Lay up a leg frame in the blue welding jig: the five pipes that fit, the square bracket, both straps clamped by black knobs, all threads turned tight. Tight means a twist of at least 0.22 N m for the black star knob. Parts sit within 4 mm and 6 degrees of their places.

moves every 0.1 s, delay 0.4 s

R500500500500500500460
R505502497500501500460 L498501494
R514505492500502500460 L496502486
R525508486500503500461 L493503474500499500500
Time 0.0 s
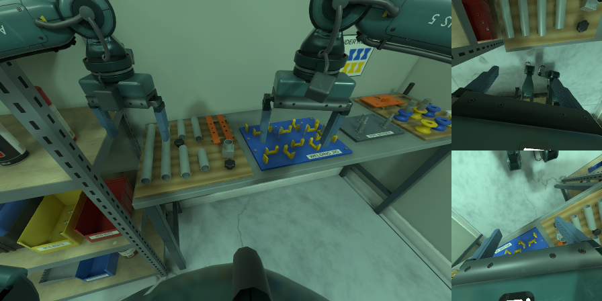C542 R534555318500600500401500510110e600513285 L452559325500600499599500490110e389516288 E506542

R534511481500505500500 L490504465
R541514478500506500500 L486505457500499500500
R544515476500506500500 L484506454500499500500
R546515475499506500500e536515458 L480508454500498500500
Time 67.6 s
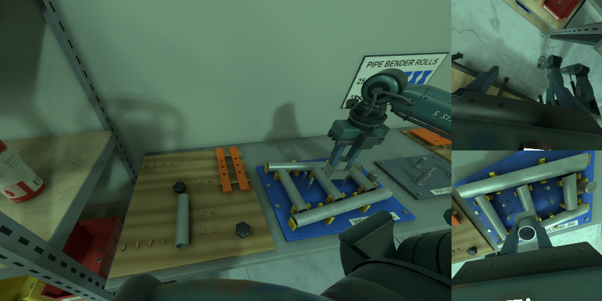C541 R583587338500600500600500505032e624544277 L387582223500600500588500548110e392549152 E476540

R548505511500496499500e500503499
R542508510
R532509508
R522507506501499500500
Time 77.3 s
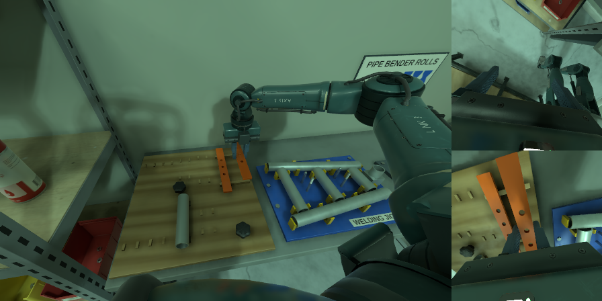C541 R512603363500600499599500516027e577536327 L387581223500600500588500548110e392549152 E476540

R551500488
R551501488
R551501487
R551502487
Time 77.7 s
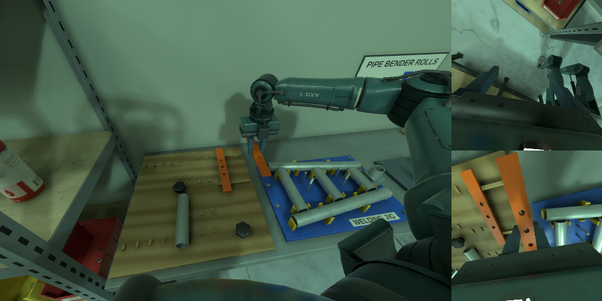C541 R527596360500600500599501516027e589534321 L387581223500600500588500548110e392549152 E476540

R551501488501500499500
R550501488
R550501488
R551502488
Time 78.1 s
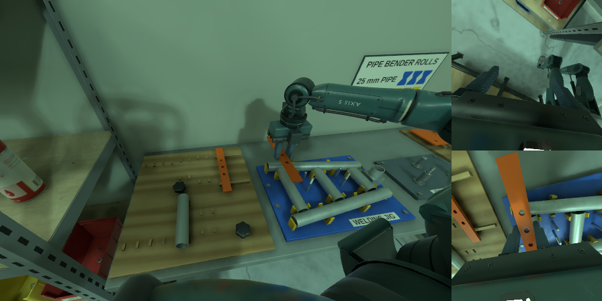C541 R549597355500600500599500516027e605536309 L386581223500600500588500548110e392549152 E476540

R551501488
R550501488
R546501489e511510467
R541501490
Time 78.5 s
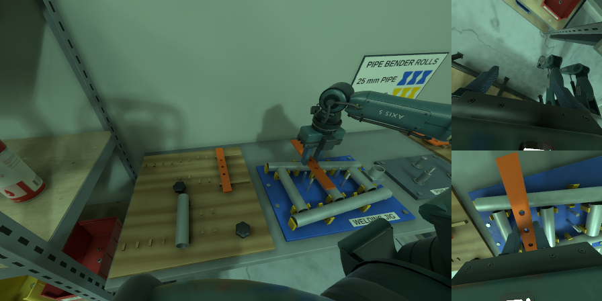C541 R570598350500600500599500516027e617540294 L386581223500600500588500548110e392549152 E476540

R531500493
R522500494
R511499497
hold
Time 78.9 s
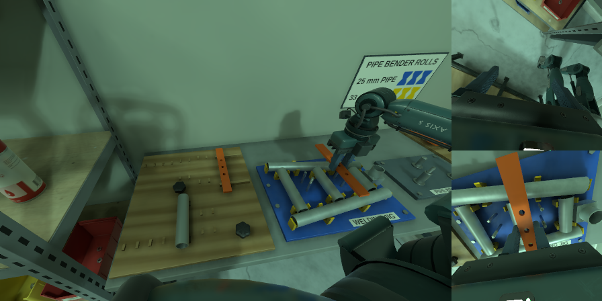C541 R590599345500600501599500516027e624543279 L386581223500600500588500548110e392549152 E476540

hold
hold
hold
hold
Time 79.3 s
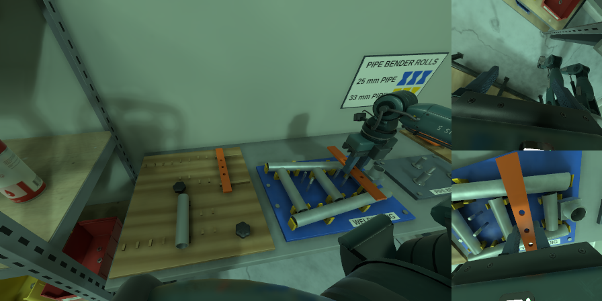C541 R598600343500600500599500516027e625545272 L386582223500600500588500548110e392549152 E476540

hold
R499499500
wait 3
R500503500499500500500
R501508500
R501510500499500500500
R500509500
R500509500
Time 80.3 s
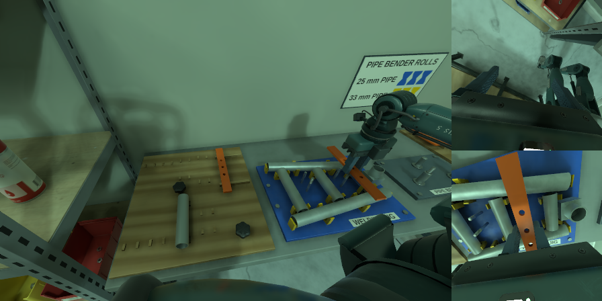C541 R598600343500600500599499516027e625545272 L386582223500600500588500548110e392549152 E476540

R500511499
R500512500
R500512500
R500507500
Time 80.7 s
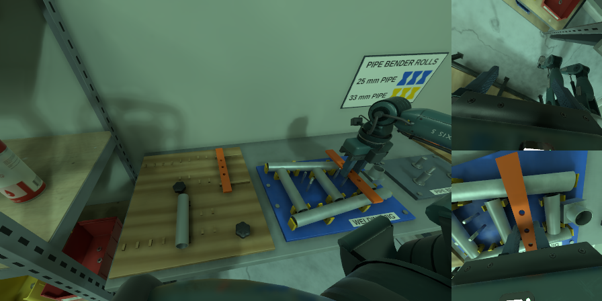C541 R598605343500600499599500516027e625545273 L386582223500600500588500548110e392549152 E476540

hold
hold
R500500500500500500510
hold
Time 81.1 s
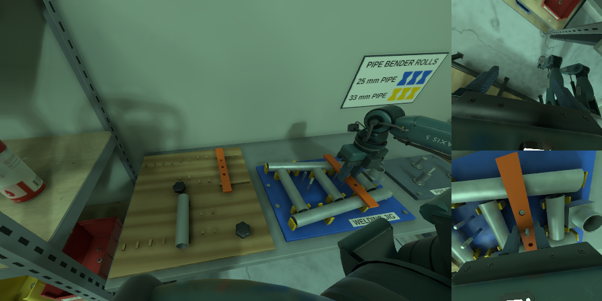C541 R598610343500600499599500516027e625544274 L386582223500600500588500548110e392549152 E476540

hold
hold
R500499500
R499490500
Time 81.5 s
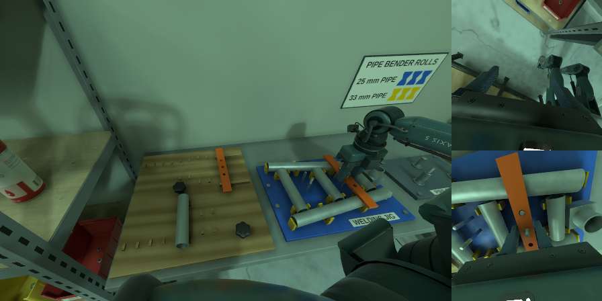C541 R598610343500600499599500516037e625544274 L387582223500600500588500548110e392549152 E476540

R496479501500500500506
R486470503
R473468505
R459477507
R450489509
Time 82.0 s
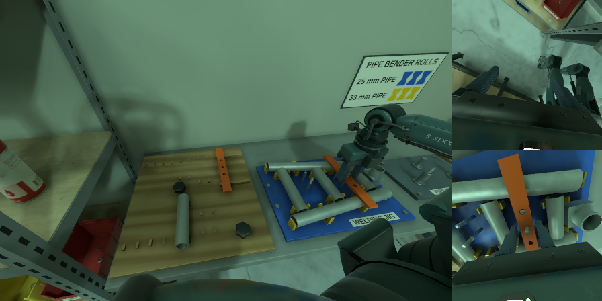C541 R598607343500600499599500516037e625544274 L386582223500600500588500548110e392549152 E476540

R445497510
R445499510
R445500509
R445501509e475490538
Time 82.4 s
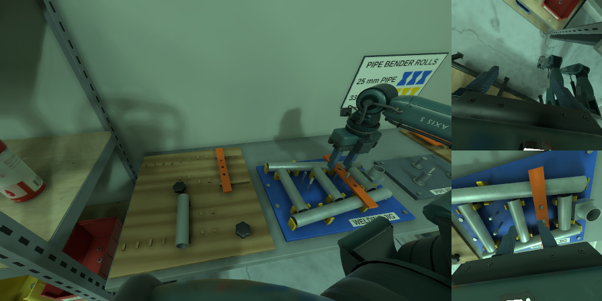C541 R585597346500600499599500516043e624543279 L387582223500600500588500548110e392549152 E476540

R445501510e472489538
R445500511e469488537
R445500510
R445499510
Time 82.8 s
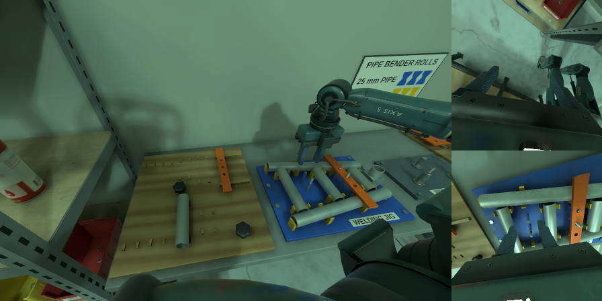C541 R562596350501600499599500516043e616540295 L387582223500600500588500548110e392549152 E476540

R445500509
R445501510
R446502510
R446505510
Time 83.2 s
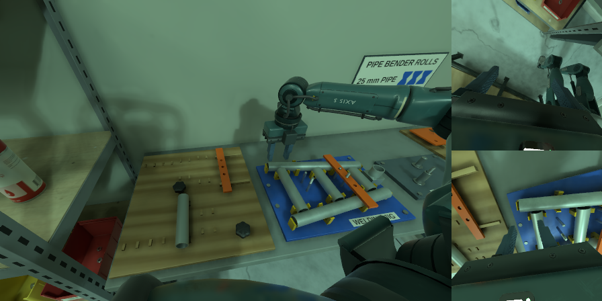C541 R539596354501600499599499516043e603535311 L387581223500600500588500548110e392549152 E476540

R450509509e456499518
R455512508
R466511506
R477509504
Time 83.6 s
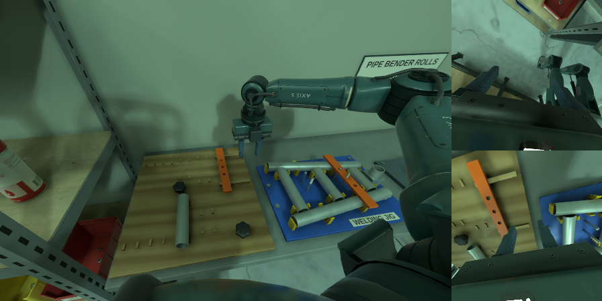C541 R516597358501600499599500516043e585533323 L387581223500600500588500548110e392549152 E476540

R489505502
R496502501
hold
hold
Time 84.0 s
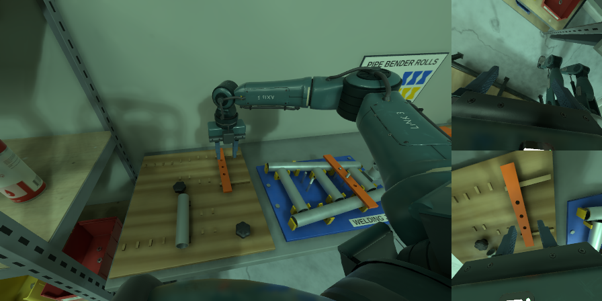C541 R499601361500600499599500516043e568534330 L387582223500600500588500548110e392549152 E476540

hold
hold
R501500500
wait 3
R500509501501499500500
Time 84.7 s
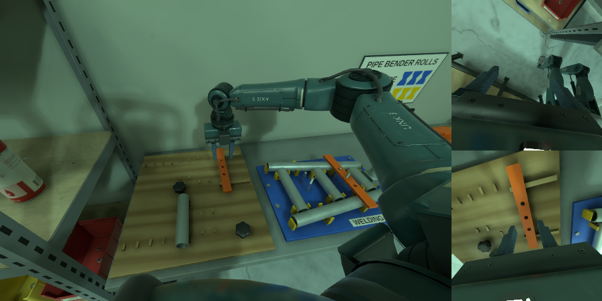C541 R497602361500600499599500516043e565535330 L387582223500600500588500548110e392549152 E476540

R499519502
R499526501
R499527500
R499525500
R499520500
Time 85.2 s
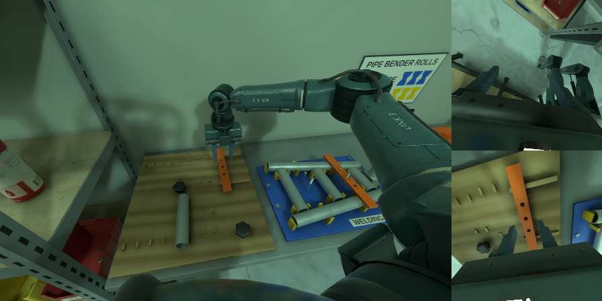C541 R497605361500600500599500517043e565535331 L387582223500600500588500548110e392549152 E476540

R500511500
hold
hold
R500500500500500500475
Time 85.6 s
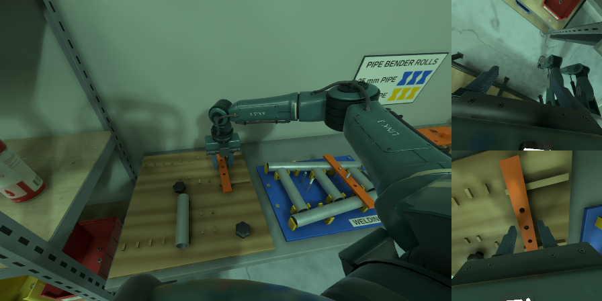C541 R497615361500600500599500517043e563540331 L387581223500600500588500548110e392549152 E476540

hold
hold
hold
hold
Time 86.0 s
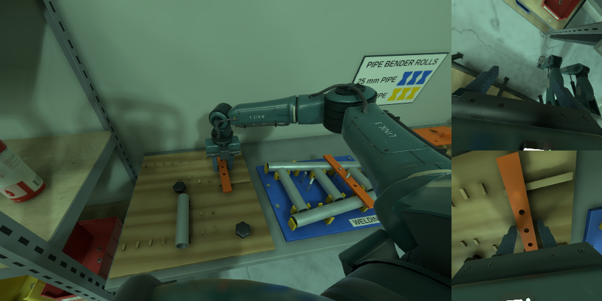C541 R497617361500600500599500517043e563542331 L387582223500600500588500548110e392549152 E476540

hold
R500499500
R500493500
R500485500
R499477501
R500473500
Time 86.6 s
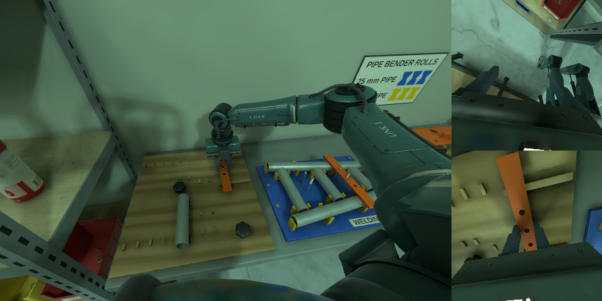C541 R497617361500600500599500517027e563542331 L387582223500600500588500548110e392549152 E476540

R500476500
R500482500
R499490500
hold
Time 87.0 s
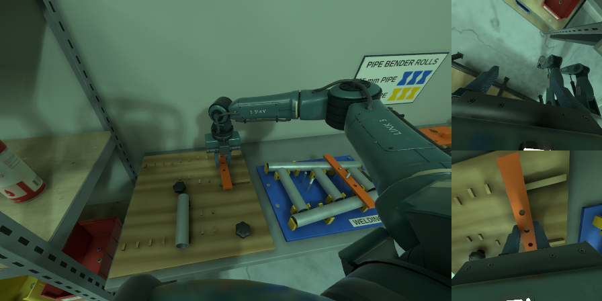C541 R497611362500600500599500517027e564540331 L387581223500600500588500548110e392549152 E476540

hold
R500499500
R501498500
R506490498
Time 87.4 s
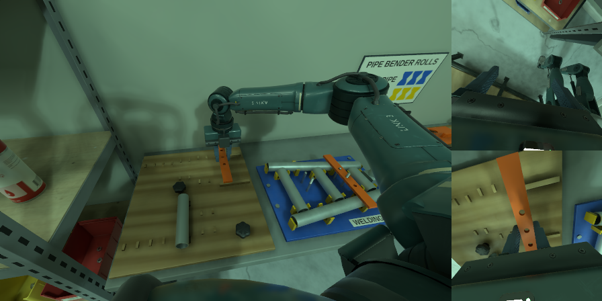C541 R497605361500600500599500517027e564537331 L387581223500600500588500548110e392549152 E476540

R513482495
R526478491
R538482487e540490487
R548489485500501500500e547492482
R552497482
R553502481
